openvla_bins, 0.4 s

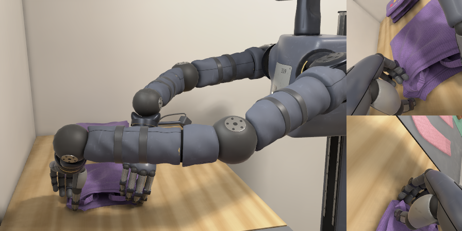R -81 188 961, -24 90 35, 14 39 -91, 20, tips 15 29 124, 21 64 126, 4 64 126, -12 65 121, -28 67 109. L -231 194 937, -12 93 36, 27 38 -89, 36, tips 15 -22 125, 21 -72 126, 4 -72 126, -13 -73 122, -27 -74 109. Base. Camera 1226, -2 -97 -23

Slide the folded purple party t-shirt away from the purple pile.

127 130 129 128 128 128 53 128 128 128 128 128 128 128 128 128 128 128 128 128 128 128 127 132 130 128 128 128 94 128 128 128 128 128 127 128 128 128 128 128 128 128 128 128 128 128 128
